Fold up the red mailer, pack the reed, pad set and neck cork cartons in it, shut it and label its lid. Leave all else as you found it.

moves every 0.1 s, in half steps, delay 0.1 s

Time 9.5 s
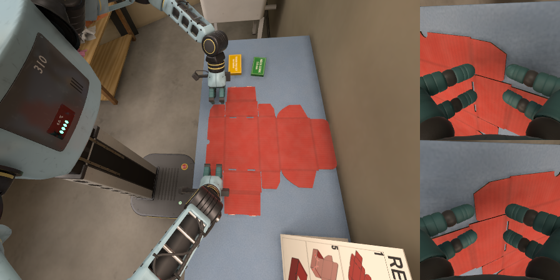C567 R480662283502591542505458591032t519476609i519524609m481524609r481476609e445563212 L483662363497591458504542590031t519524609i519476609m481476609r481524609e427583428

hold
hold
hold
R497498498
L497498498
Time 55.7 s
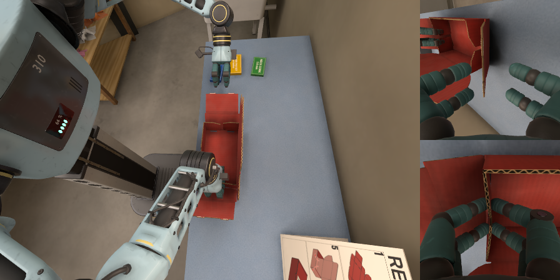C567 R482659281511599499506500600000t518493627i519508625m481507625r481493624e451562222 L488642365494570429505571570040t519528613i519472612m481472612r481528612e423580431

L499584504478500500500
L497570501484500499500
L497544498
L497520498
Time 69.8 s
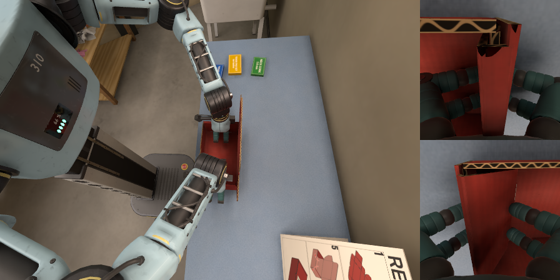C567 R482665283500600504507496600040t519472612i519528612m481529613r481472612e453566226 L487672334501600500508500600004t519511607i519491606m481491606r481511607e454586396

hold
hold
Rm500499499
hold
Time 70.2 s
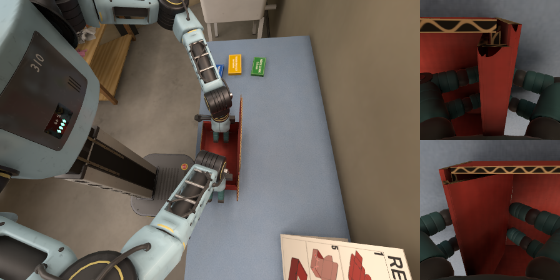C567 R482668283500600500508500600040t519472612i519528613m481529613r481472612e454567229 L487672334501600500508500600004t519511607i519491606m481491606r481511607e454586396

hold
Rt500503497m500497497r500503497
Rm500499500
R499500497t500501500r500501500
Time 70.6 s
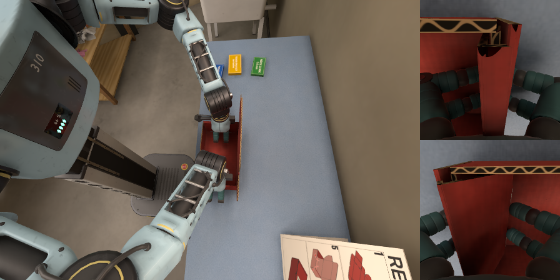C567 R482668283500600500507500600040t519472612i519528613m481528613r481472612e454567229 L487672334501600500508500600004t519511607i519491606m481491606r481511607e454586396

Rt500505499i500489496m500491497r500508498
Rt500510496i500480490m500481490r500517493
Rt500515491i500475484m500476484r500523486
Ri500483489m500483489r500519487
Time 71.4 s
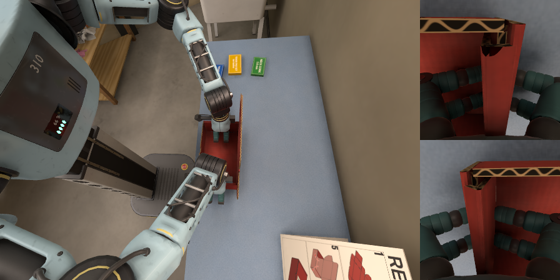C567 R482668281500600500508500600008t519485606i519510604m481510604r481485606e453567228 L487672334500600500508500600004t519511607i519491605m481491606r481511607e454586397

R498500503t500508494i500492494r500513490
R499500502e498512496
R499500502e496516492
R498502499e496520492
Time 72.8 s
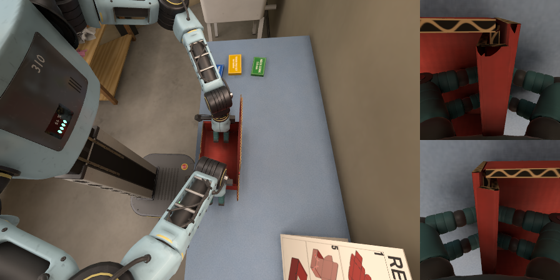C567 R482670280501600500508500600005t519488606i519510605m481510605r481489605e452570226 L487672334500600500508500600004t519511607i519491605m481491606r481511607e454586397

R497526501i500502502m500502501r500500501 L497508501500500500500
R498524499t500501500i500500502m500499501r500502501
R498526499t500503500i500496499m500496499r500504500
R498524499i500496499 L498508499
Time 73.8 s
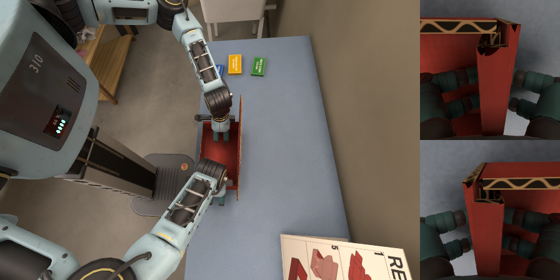C567 R482672280501600500508500600005t519488606i519510605m481510605r481488606e452572226 L487672334500600500508500600004t519511607i519491605m481491606r481511607e454587396

R498516499t500499500i500499500m500499500r500501500 L497504501t500500501i500499500m500500499r500499500
R498512499t500498500i500502500m500502500r500498500 L497502501t500502500i500498500m500498500r500502500
R498508499t500496500i500504500m500504500r500496500 L494500501t500504500i500496500m500496500r500504500
R498504499t500489502i500512502m500513502r500489502 L494498501t500511500i500489501m500488501r500511500
R497500498t500488502i500514503m500515503r500487503 L494496501t500513501i500486502m500485502r500514501
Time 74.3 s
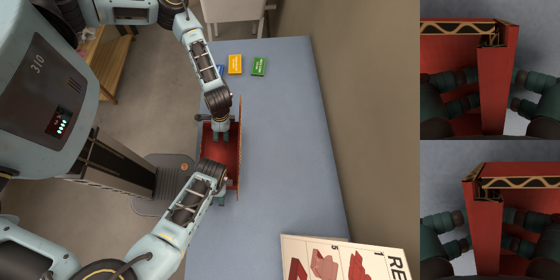C567 R482672280501600500508500600011t519485607i519512605m481512606r481486606e452572226 L486672334500600500508500600010t519514607i519488606m481488606r481514607e454586397

R497484498t500491502i500512503m500512503r500490502 L496486502t500509502i500489503m500488503r500510502
R498462499i500510504m500510504r500495502 L497470501m500492503
R497440501t500499501e500462490 L497454501i500497502r500501501
R497426501i500502501m500502501 L497444501m500499501
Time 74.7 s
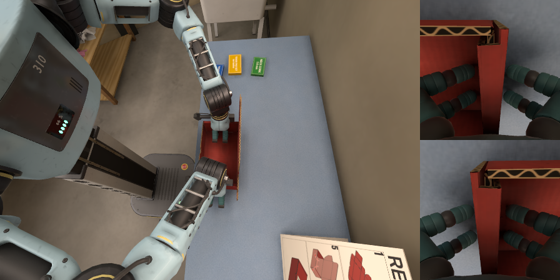C567 R482670280501600500507500600032t519475609i519524608m481524608r481476608e452571225 L486671335500600500508500600032t519525609i519477608m481476609r481525609e454586398

R496422499i500500501m500500501 L496442502
R495422497m500499500 L497442501
R487424484 L497442501
R474426460 L497444501
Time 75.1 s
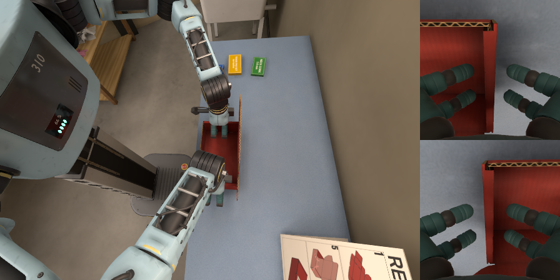C567 R482656280501600500508500600034t519475609i519525610m481525610r481475609e451563222 L486660335501600500508500600034t519525609i519475609m481475610r481525609e454581400

R460428438 L495442507
R448434421e438456417 L494436513
R440438411 L490430522e492464529
R437442408 L486426534
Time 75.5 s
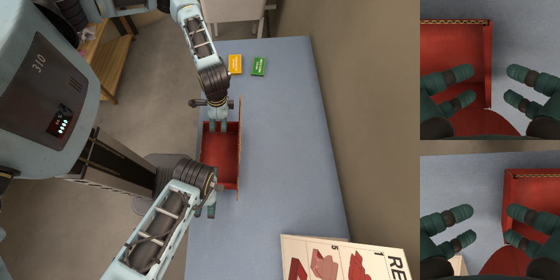C567 R477646272501600500507500600034t519475609i519525610m481525610r481475609e444556211 L486652336501600500508500600034t519525609i519475609m481475610r481525609e454578403

R447452425 L486438534
R465470452 L490460525
hold
hold
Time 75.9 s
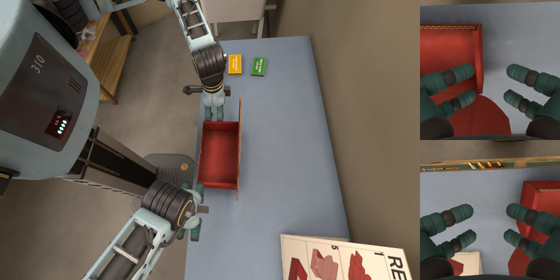C567 R468637259501600500507500600034t519475609i519525610m481525610r481475609e431552199 L484641341501600500508500600034t519525609i519475609m481475610r481525609e451572409

L499500502
hold
hold
Lt500505507i500495507m500495507r500505507
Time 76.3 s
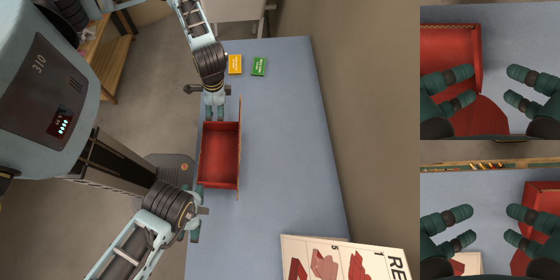C567 R468637258500600500507500600034t519475609i519525610m481525610r481475609e431552198 L484641341500600500508500600034t519525609i519475609m481475610r481525609e451572409

Lt500517517i500482517m500482517r500518517
Lt500530521i500468521m500468521r500532521
Lt500534515i500468516m500468516r500532516
Lt500523506i500473507m500474507r500527507
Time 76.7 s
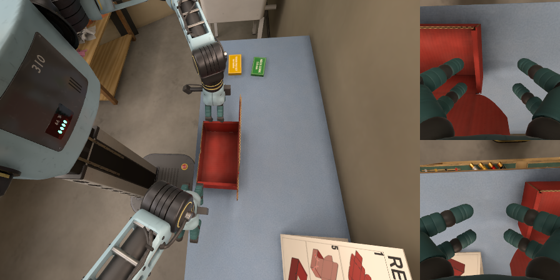C567 R468637258500600500507500600034t519475609i519525610m481525610r481475609e431552198 L484641341500600500508500600076t519547629i519455628m481454628r481546627e451572409

hold
Lt500505500
Lt500503500
L497500508500494500500t500496500i500506500m500506500r500493500
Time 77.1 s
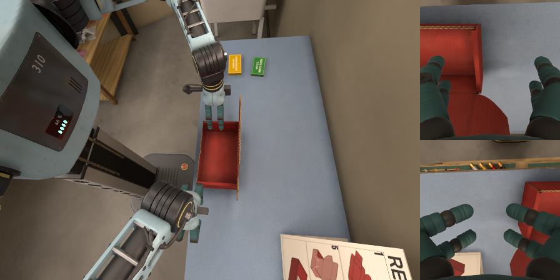C567 R468637258500600500507500600034t519475609i519525610m481525610r481475609e431552198 L484641341500600500508500600112t519565631i519434631m481435631r481566631e451572409

L490500539500472500500t500488500i500512500m500512500r500487500
L482502575500446500500i500512500
L475502607500426500500t500490500i500511500m500510500r500488500
L472502619500418500500t500490500i500511500m500510500r500490500
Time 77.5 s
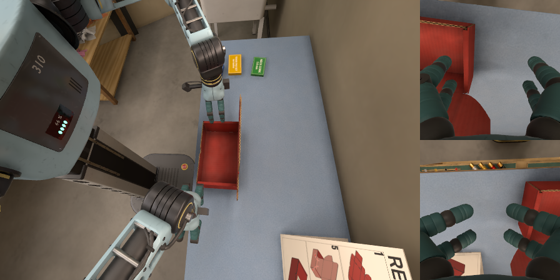C567 R468638258500600500507500600034t519475609i519525610m481525610r481475609e431552198 L483641348500600500491500600094t519555632i519445631m481445632r481555631e448572413

L471502623500414500500t500497500i500505501m500505501r500494501
L472502622500414500500t500487500i500520500m500520500r500479500
L474502620502414501500t500497500i500503500m500503500r500497500
L472504619501414503500t500498499i500501499m500501499
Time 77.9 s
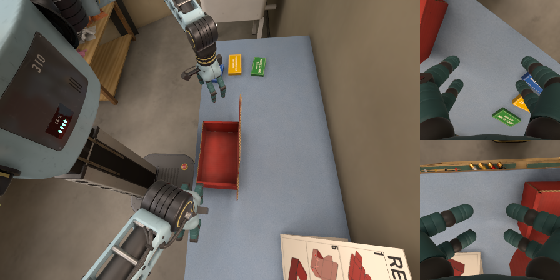C567 R468637259500600500507500600034t519475609i519525610m481525610r481475609e431552198 L478641368501600500445501584071t519545632i519458632m481457632r481541632e435571426

L472502619501414503500
L472502619500414500500
L474502620500414500500
L474502616502420501500
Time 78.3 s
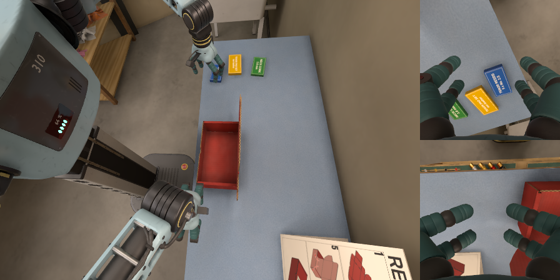C567 R468637259500600500507500600034t519475609i519525610m481525610r481475609e431552198 L474642387500600499412500548074t519546631i519455631m481455631r481545631e419568434

L480502583502442501500
hold
hold
L499498502
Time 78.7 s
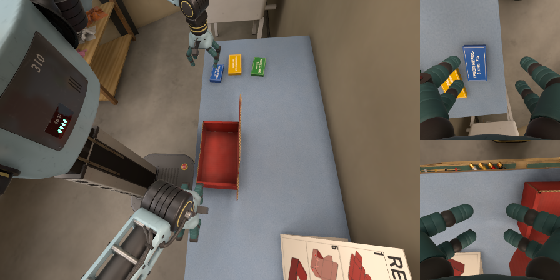C567 R468637259500600500507500600034t519475609i519525610m481525610r481475609e431552199 L472643400500600500402500519075t519546631i519455631m481454631r481545631e409565437

hold
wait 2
B501500500
B508500500
B518499501
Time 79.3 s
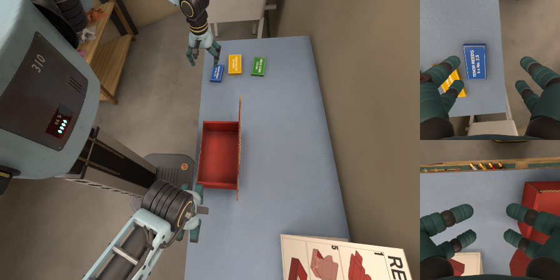C567 R468637259500600500507500600034t519475609i519525610m481525610r481475609e431552199 L472642400500600500402500519075t519546631i519455631m481454631r481545631e409565438

B525498501
B523498501
hold
hold
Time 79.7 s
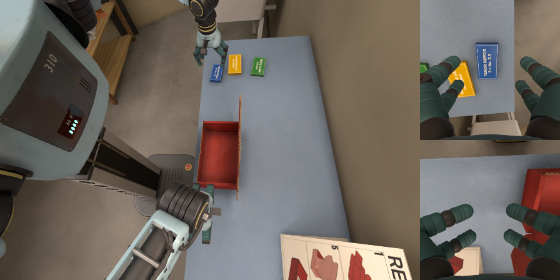C567 R477638258500600500507500600034t519475609i519525610m481525610r481475609e440552198 L480643399499600500402499519075t519546631i519455631m481454631r481545631e417566437

hold
hold
hold
hold
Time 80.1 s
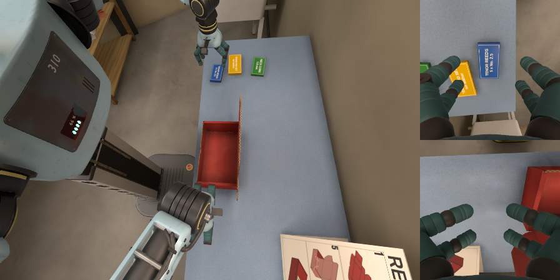C567 R475637258501600500507500600034t519475609i519525610m481525610r481475609e440552197 L479642400500600500402500519075t519546631i519455631m481454631r481545631e417565437

hold
hold
hold
hold
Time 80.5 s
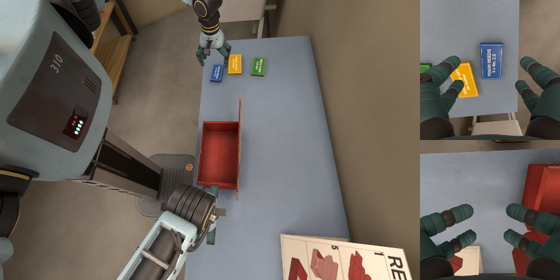C567 R477638258500600500507500600034t519475609i519525610m481525610r481475609e440552198 L481643399499600500402499519075t519546631i519455631m481454631r481545631e417565436

hold
hold
hold
L499532509t500494500i500505500m500504500r500496500
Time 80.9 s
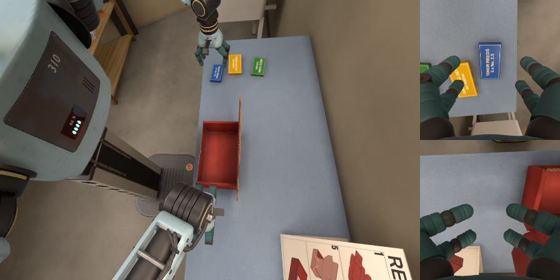C567 R477637258500600500507500600034t519475609i519525610m481525610r481475609e440552198 L480642399500600500402500519075t519546631i519455631m481454631r481545631e417565437

L499562519
L499590526t500494500i500505500m500504500r500496500
L501594527500498500500i500504500m500505500r500496500
L501582520t500497500i500504500r500496500
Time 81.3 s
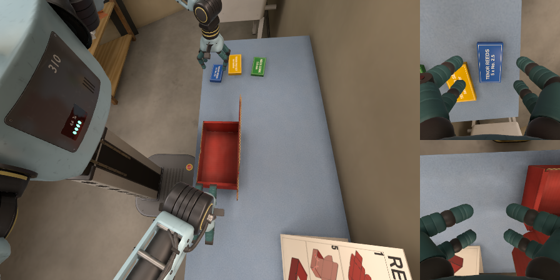C567 R477637258500600500507500600034t519475609i519525610m481525610r481475609e440552198 L481650402499600500402499519065t519540631i519459631m481457631r481542631e419567436

L499566512t500491500i500513499m500513499r500487499
L498552506t500497500i500504500m500504500r500496500
L497544501t500502500i500499500m500499500r500501500
L497530501
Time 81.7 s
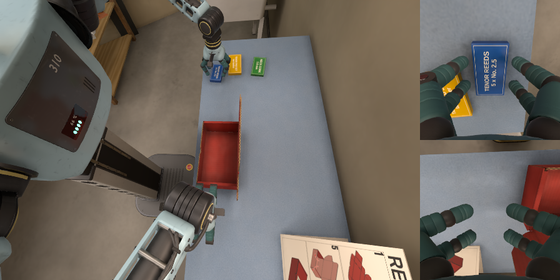C567 R477638258500600500507500600034t519475609i519525610m481525610r481475609e440552198 L481663404499600500402499518051t519534631i519467631m481466631r481534631e422570435

L498516499
Lt500501500
hold
Li500499500
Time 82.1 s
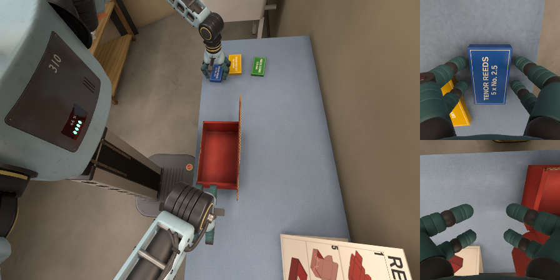C567 R477637258500600500507500600034t519475609i519525610m481525610r481475609e440552198 L481667405499600500402499518060t519539631i519462631m481462631r481538631e423571434

hold
Lt500495500i500505500m500505500r500495500
hold
Lt500495500
Lt500495500i500505500m500505500r500495500
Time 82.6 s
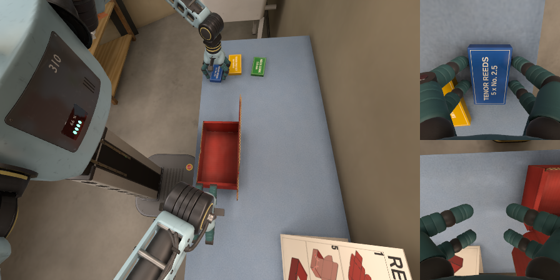C567 R477637258500600500507500600034t519475609i519525610m481525610r481475609e440552198 L481667405499600500402499518053t519535631i519466631m481464631r481535631e423571434

Lt500495500i500505500m500505500r500495500
Lt500495500i500505500m500505500r500495500
Lt500501500i500500499m500505500r500495500
Lt500498499i500504499m500503499r500497499
Lt500495499i500509498m500508498r500492498
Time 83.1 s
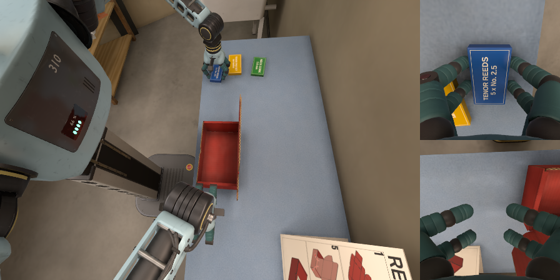C567 R477637258500600500507500600034t519475609i519525610m481525610r481475609e440552198 L481667405499600500402499518047t519531631i519468631m481468631r481531631e423571435

Lt500491498i500514497m500513497r500487497
Lt500491498i500515497m500514497r500486497
Lt500491499
Li500514498
hold
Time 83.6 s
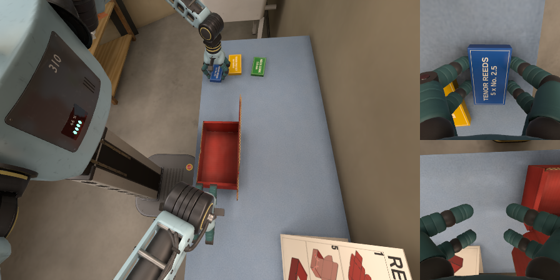C567 R477637258500600500507500600034t519475609i519525610m481525610r481475609e440552198 L481667405499600500402499518044t519530630i519469631m481469631r481530631e423571434

hold
hold
L498478499
L498446499
L498414496501502498500
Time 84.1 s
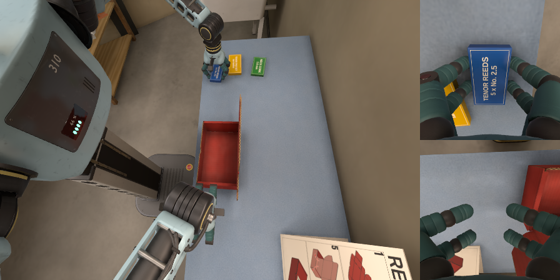C567 R477637258500600500507500600034t519475609i519525610m481525610r481475609e440552198 L481666405499600500402499518044t519530631i519469631m481469631r481530631e423571435

L498396489500504500500
L498400460500516500500
L501418421500534500500
L502444380500554500500
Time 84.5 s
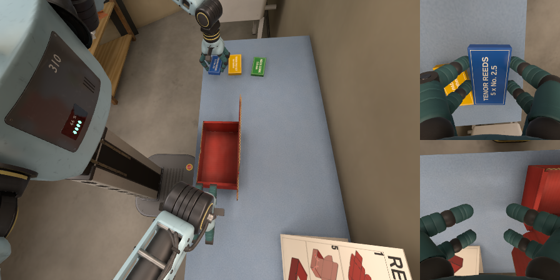C567 R477637258500600500507500600034t519475609i519525610m481525610r481475609e440552198 L481652403500600500402500520044t519530631i519469631m481469631r481530631e419567436

L503466354500566500500e577520475
L502482341499572502500e598524463
L503488337500574500500e610528449
L501492336500574500500e616526436
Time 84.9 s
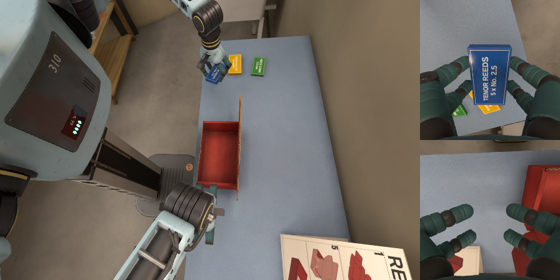C567 R477638258500600500507500600034t519475609i519525610m481525610r481475609e440552198 L482645385500600500411500546044t519530631i519469631m481469631r481530631e428570433

L502492334500574500500
L501492336498574499500
L502492334497572501500
L502492334497572501500
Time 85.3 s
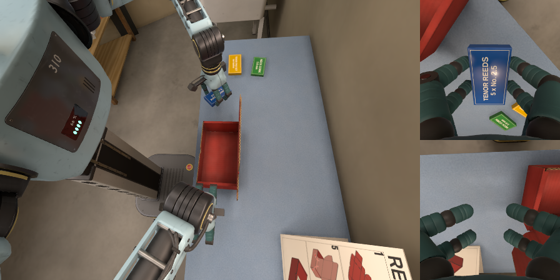C567 R477637258500600500507500600034t519475609i519525610m481525610r481475609e440552198 L482643355500600501442499582044t519530631i519469631m481469631r481530631e447574421

L502492334497574501500e593512375
L501492336498574499500
L503492337498574499500
L501492365498560499500
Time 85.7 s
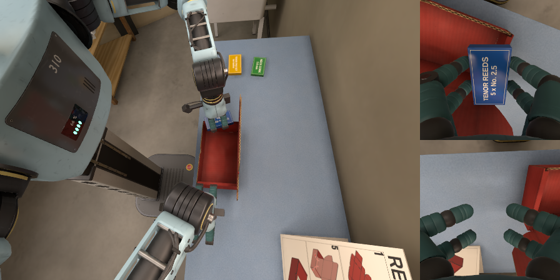C567 R477638258500600500507500600034t519475609i519525610m481525610r481475609e440552198 L483643332499600500475499597044t519530631i519469631m481469631r481530631e463577401

L499494412498538499500
L499496463498518499500
hold
hold
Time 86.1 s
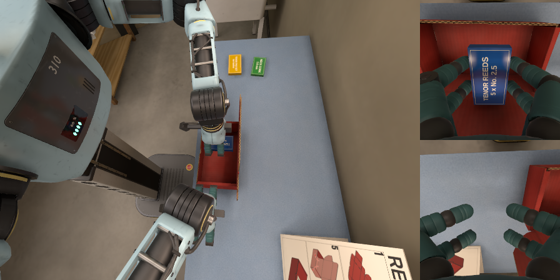C567 R477638257500600500507500600034t519475609i519525610m481525610r481475609e440552198 L483642310499600501507499600044t519530631i519469631m481469631r481530631e469578385

hold
L499500502
hold
hold
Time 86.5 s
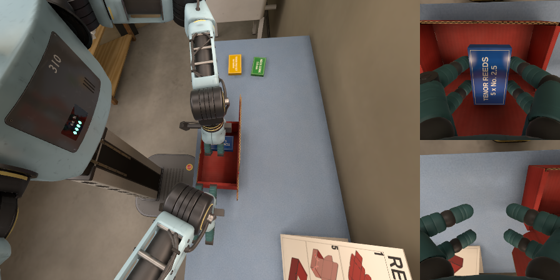C567 R477638258500600500507500600034t519475609i519525610m481525610r481475609e440552198 L483642311500600500507500600044t519530631i519469631m481469631r481530631e469578385

L499500502
hold
hold
L503518502
L508536503
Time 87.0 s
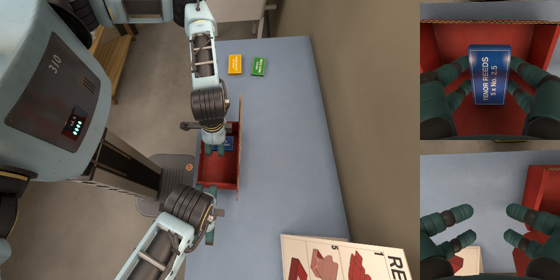C567 R477638257500600500507500600034t519475609i519525610m481525610r481475609e440552198 L483642311500600500507500600044t519530631i519469631m481469631r481530631e469578385

L508558503
L505570503
L502576501
L499576502
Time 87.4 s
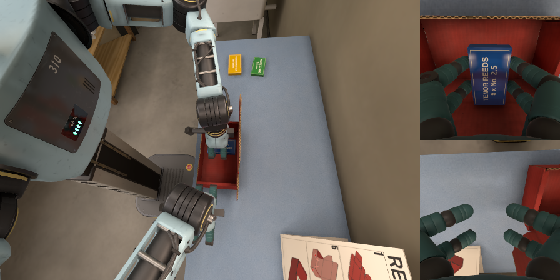C567 R477638257500600500507500600034t519475609i519525610m481525610r481475609e440552198 L485651311499600500507500600044t519530631i519469631m481469631r481530631e469581384

L499570502
L499560502
L499546502e497516491
L499534502e498510492
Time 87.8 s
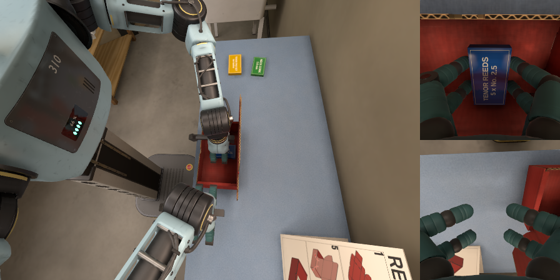C567 R477638257500600500507500600034t519475609i519525610m481525610r481475609e440552198 L485662311499600500507500600044t519530631i519469631m481469631r481530631e467587383

L499520502
hold
hold
hold
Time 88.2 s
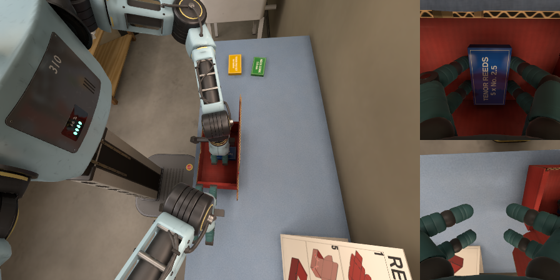C567 R477638257500600500507500600034t519475609i519525610m481525610r481475609e440552198 L485666311500600500507500600044t519530631i519469631m481469631r481530631e467588382

hold
hold
hold
L496498502
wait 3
Lt500494499i500511498m500509499r500490498
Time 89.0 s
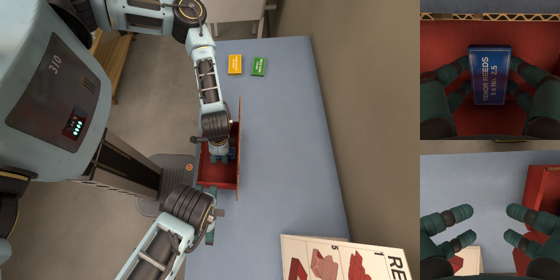C567 R477638257500600500507500600034t519475609i519525610m481525610r481475609e440552198 L485666311500600500507500600045t519530631i519469631m481469631r481530631e467588382

Lt500498500i500504500m500503500r500497500
L499498502t500501500i500499500m500499500r500501500
Lt500503500i500497500m500497500r500503500
Lt500505500i500495500m500495500r500505500
Lt500516500i500485500m500485500r500516500
Lt500514500i500487500m500488500r500514500
Lt500509500i500491500r500510500
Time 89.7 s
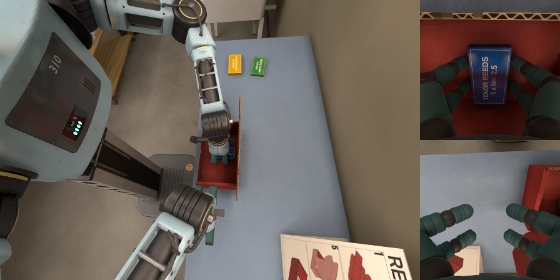C567 R477638257500600500507500600034t519475609i519525610m481525610r481475609e440552198 L485666311500600500507500600057t519536631i519463631m481463631r481536631e467588382

hold
hold
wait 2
L497492501
L497460501
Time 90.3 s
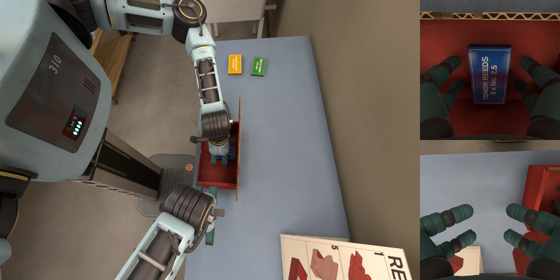C567 R477638257500600500507500600034t519475609i519525610m481525610r481475609e440552198 L485666311500600500507500600075t519545631i519455631m481455631r481545631e467588382

L499424502
L499396502
L497386508
L491392528500490500500
